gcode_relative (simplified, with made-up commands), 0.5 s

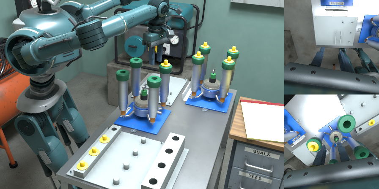R 500 -57 282, 1 0 -100, -54 -84 -1, 34. L 479 271 272, 1 -1 -100, -40 -92 1, 42. Base. Camera 650 -1209 783, -15 86 -49, 98 18 2

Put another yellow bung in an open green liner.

T1 G91 G1 X-56.0 Y-82.5 Z-48.1
